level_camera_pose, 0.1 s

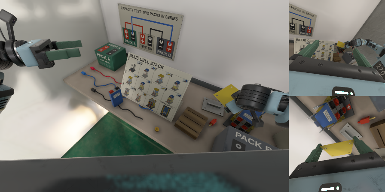R 434 446 338, 46 76 46, -77 60 -22, 98. L -208 181 354, 93 7 35, 36 -23 -90, 110. Base. Camera 636, 0 75 66, 100 0 0
R609612335546576546423560478098 L448545338593507535536477410110 B500500500

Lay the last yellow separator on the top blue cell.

R611611334546577544416554492093
